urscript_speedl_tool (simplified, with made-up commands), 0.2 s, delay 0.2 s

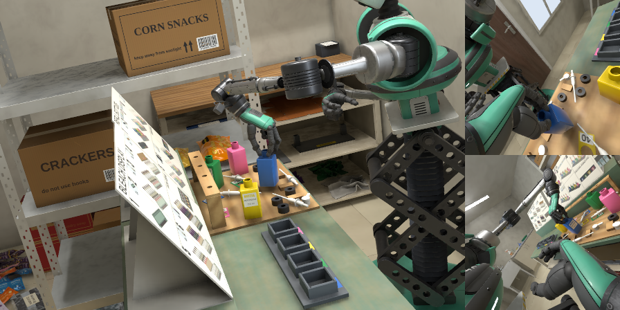R 281 524 1713, 45 1 -89, -89 1 -45, 51, tips 15 14 124, 24 80 126, 6 80 125, -10 40 66, -21 39 60. L 0 575 1555, 0 100 0, -94 0 35, 17, tips 15 -29 124, 23 -59 125, 6 -63 126, -10 -40 63, -21 -39 57. Base. Camera 707, -6 34 94, 99 17 0

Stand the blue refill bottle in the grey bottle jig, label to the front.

right: speedl(in_tool([0.000, 0.000, 0.000, 0.00, 0.00, 0.00]), a=5)
right: rq_move(120)
right: set_thumb([0.000, 0.000, 0.000])
right: set_index([0.000, 0.000, 0.000])
right: set_middle([0.000, 0.000, 0.000])
right: set_ring([0.000, 0.000, 0.000])
right: set_little([0.000, 0.000, 0.000])
left: speedl(in_tool([0.149, -0.041, -0.025, -0.01, 0.01, -1.45]), a=5)
left: rq_move(251)
left: set_thumb([0.000, 0.000, 0.000])
left: set_index([0.000, 0.000, 0.000])
left: set_middle([0.000, 0.000, 0.000])
left: set_ring([0.001, 0.001, -0.012])
left: set_little([-0.004, 0.000, -0.006])
set_base([0.000, 0.000, 0.00])
